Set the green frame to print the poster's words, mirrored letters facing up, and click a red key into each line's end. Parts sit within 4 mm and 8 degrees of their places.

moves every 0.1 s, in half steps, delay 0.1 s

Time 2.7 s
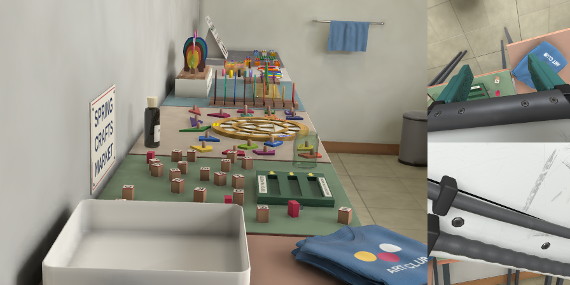C514 R640546574500600500489500401094e719506558

hold
B501499500
B505497501
B510495502
B514493502
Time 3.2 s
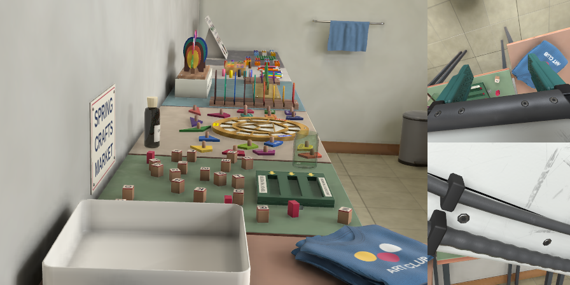C514 R639546575500600500490500401094e718506559

B518490502
B523487503
B528485505
B531484505
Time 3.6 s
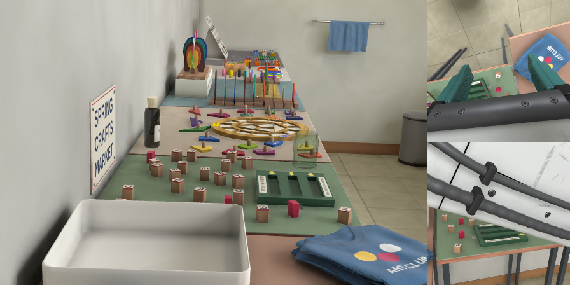C514 R631546579500600500490500400094e711506563

B534482505
B537480505
B539479506
B541478507
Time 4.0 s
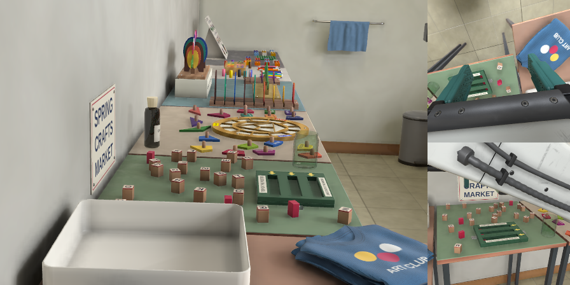C514 R617546586500600500492500400094e698506572

B543477507
B544476506
B545476506
B545476507
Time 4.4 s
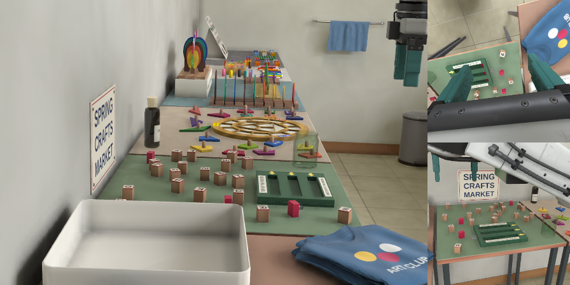C514 R600546595500600500494500400094e682506582

B544477507
B543477507
B541478506
B539479506
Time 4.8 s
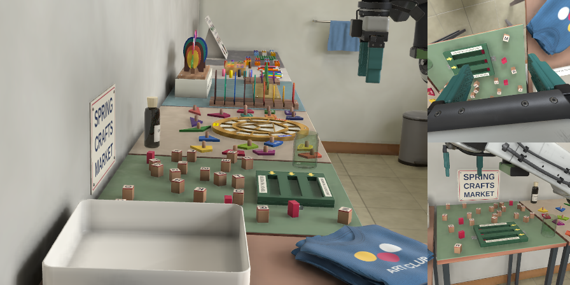C514 R582546603500600500496500400094e664506592

B537480506
B534482505
B531484504
B527485504
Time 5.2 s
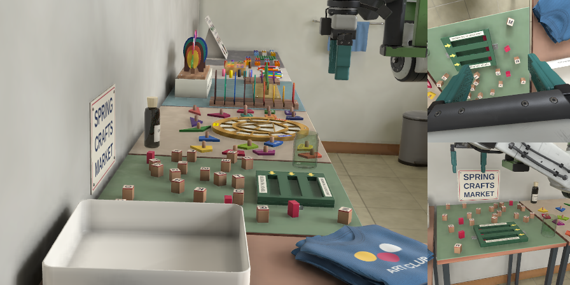C514 R568546610500600500498500400094e649506600

B523487504
B518490503
B514493502
B510495501
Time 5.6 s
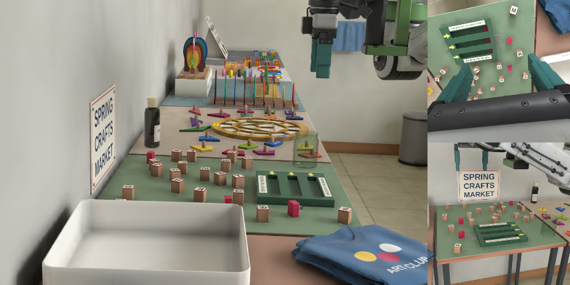C514 R559546614500600500499500400094e640506605

hold
hold
hold
hold
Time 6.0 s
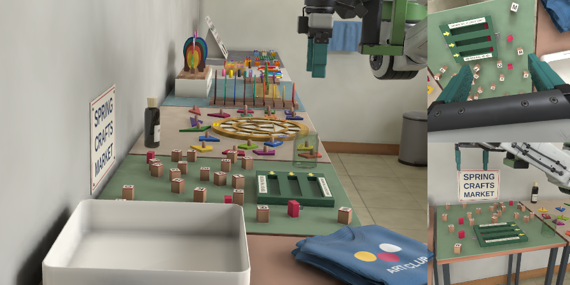C514 R558546615500600500499500400094e638506607

hold
Re495518491
Re489534483
R500500500500500500460e486540483
R500506500500504500460e493524490
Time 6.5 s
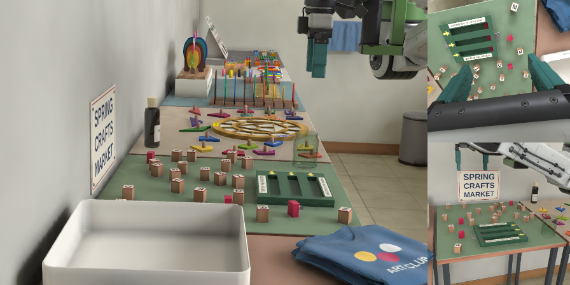C514 R558546614500600500499500400094e637510605

R500520500500508500460e500514496
R499544503500516500460e507514496
R496570505500528500460e510514497
R491594509500538500463e500532491
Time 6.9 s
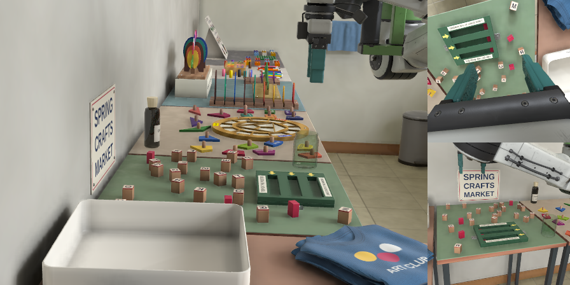C514 R557550615500600500493500400072e636514603

R485608515500544500500e489554483
R474614523500546500500e475566479
R464610531500546500500e460564481
R453604539500548500500e443564483
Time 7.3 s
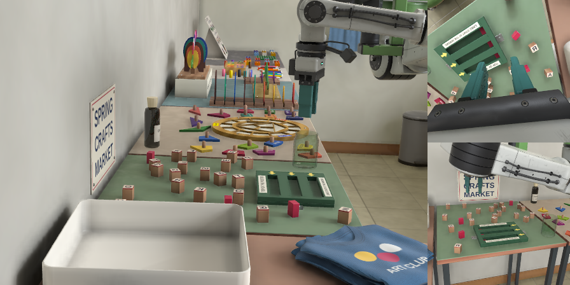C514 R554572618500600500463500407036e634524600

R442594549500548500500e422594485
R500500500500500500500e500500500
hold
hold
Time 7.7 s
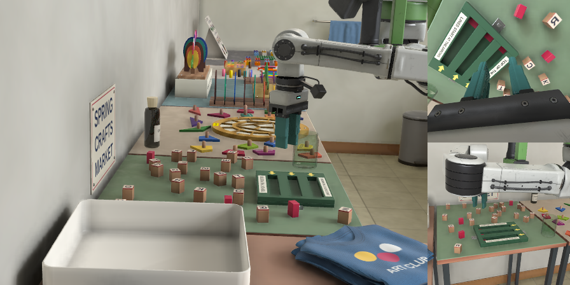C514 R547588624501600501442501418035e625535598

hold
hold
R502498499
R500510500500504500500
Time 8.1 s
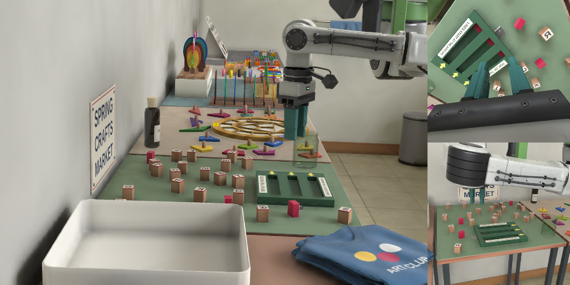C514 R549584622501600500447501415035e628531598

R498528501498510501500
R492554507498520501500
R485576515500528500500
R470586528500534500500e463546495
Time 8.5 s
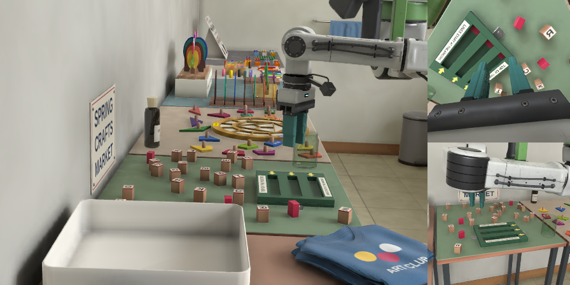C514 R549590622500600500441500419035e627535598

R454582541500538500500
R437564552500538500500e422578503
R427544562500538500500e408586511
R421530568500538500500e399560518
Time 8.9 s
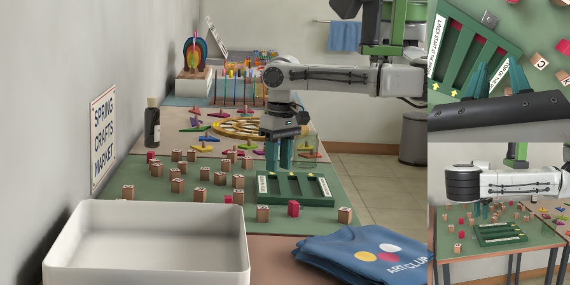C514 R539607630500600500422500438035e615547598

R420520570500538500500
R418510571501538502500
R416506572499538503500
R415506571498538501500
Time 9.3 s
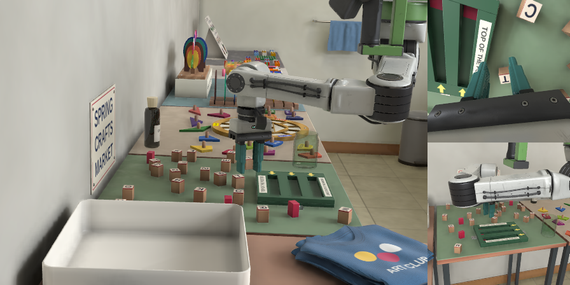C514 R522612644501600500407501462035e593556602

R417504570500538500500
R422504567501536502500e414492546
R432504559501532502500
R449502544500524500500
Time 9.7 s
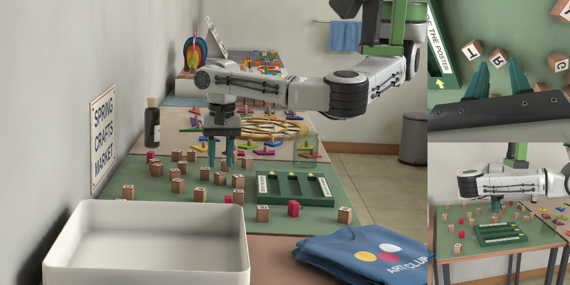C514 R505613659501600500401501489035e572555612

R468500529500514500500
R486498512499506503500
R496500502
hold
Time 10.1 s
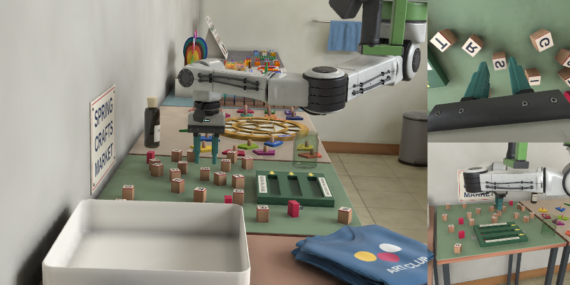C514 R497613666500600500400500501035e564555618

hold
R501518502
R500536504502502499500
R500538504
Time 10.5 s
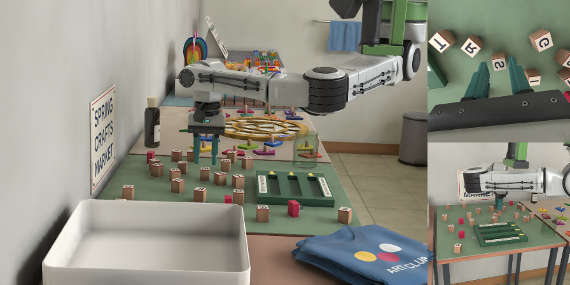C514 R497615666500600500400500501035e564556618

R501526502500500500500
R500514500
R500504500
hold
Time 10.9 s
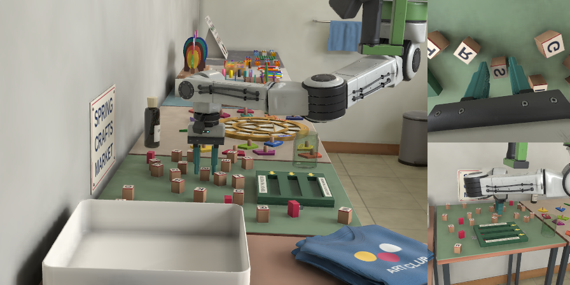C514 R497621666500600500400500502035e564559618

R501498502500500500465
R500500500
hold
hold
hold
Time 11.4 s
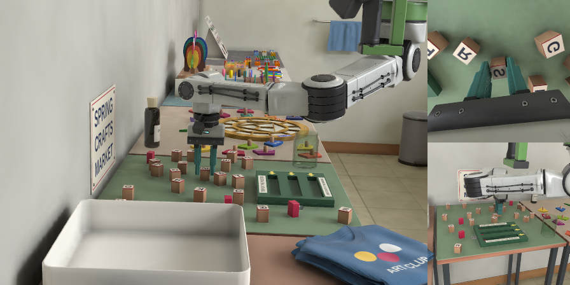C514 R497621666500600500400500502025e564560618

hold
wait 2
R515476499
R538452498e523470476
R570446494
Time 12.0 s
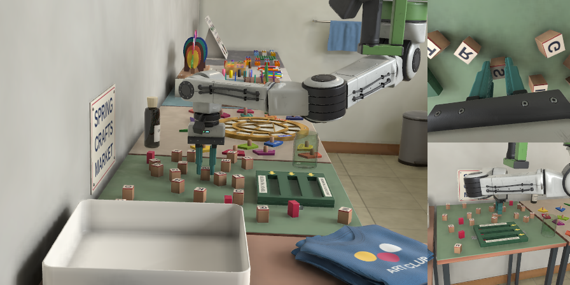C514 R498620666500600500400500502024e565559618

R595456492
R613468491e581506452
R621480489
R620494490
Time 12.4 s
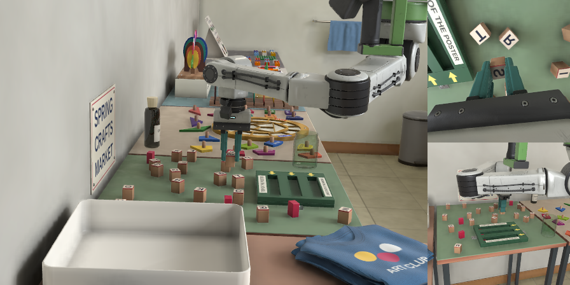C514 R516610665499600500400499502024e577555609

R609500491499502498500
R580504493
R553504497
R526504497
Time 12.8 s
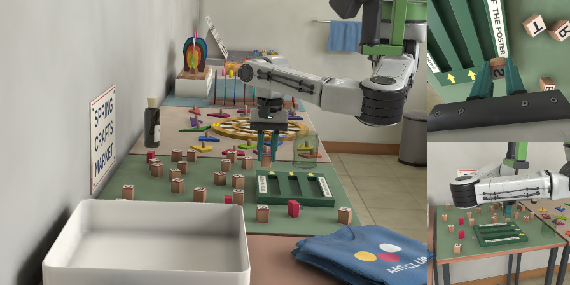C514 R538609663499600499400499503024e594558603

R509502500
hold
hold
hold
R500516500
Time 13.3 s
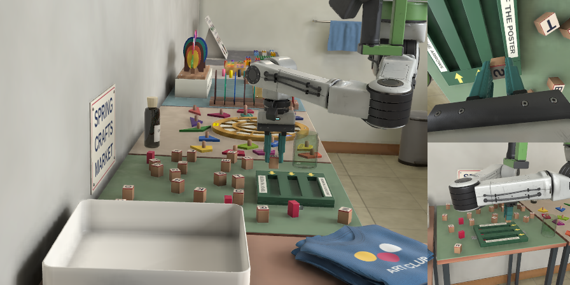C514 R541610663500600500400500503024e596558602

R499532498
R499536498e507516501
R500530500e504514503
R500522504e501512502
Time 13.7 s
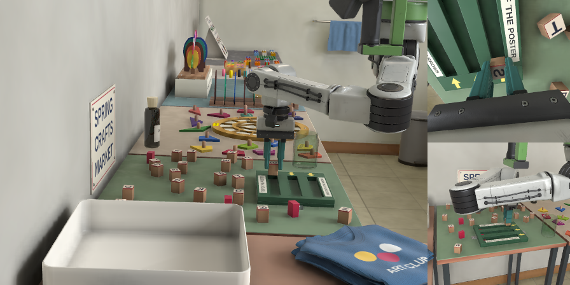C514 R541615663500600500400500503024e597561602

R500516504e497510504
R500508504e500504500
hold
hold
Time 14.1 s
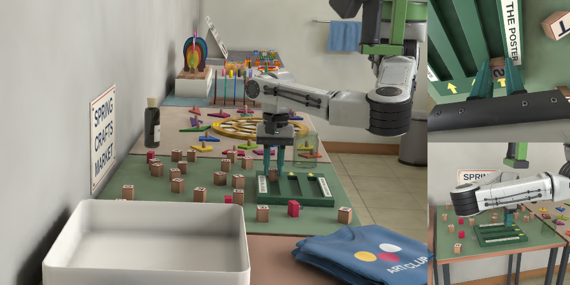C514 R541619663500600500400500503024e597563603

hold
R500500500500500500511
hold
hold
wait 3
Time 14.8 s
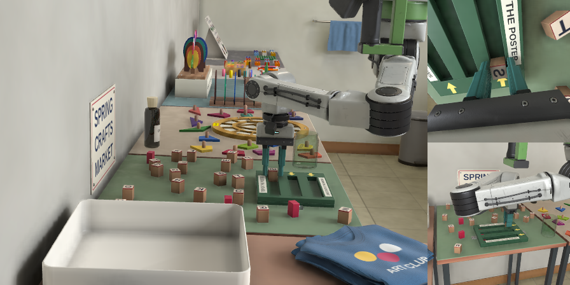C514 R541619663500600500400500503034e597563603

hold
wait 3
R500480500
R500464500
R497464504500502500500
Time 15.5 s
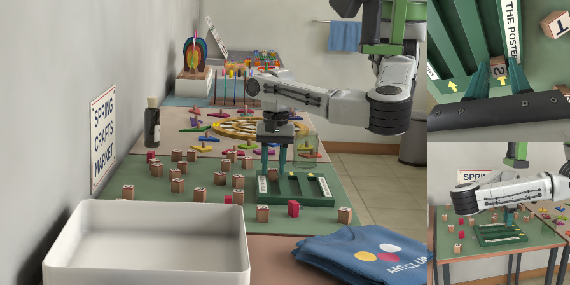C514 R541616663500600500400500503035e597562603

R495474512500510500500
R486484533500530500500
R473492560500552500500
R461502587500574500500
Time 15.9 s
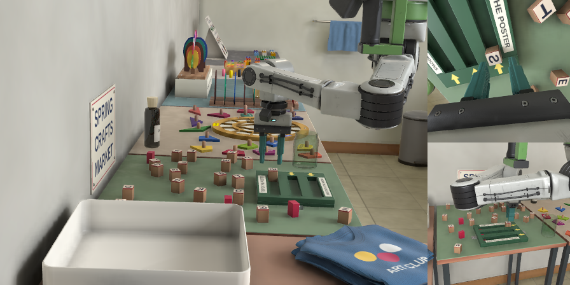C514 R539612668500600500402500518035e592559603

R451506603500590500500e384490554
R450508606500592500500e385488564
R456510599500586500500e401492565
R467508574503564501500
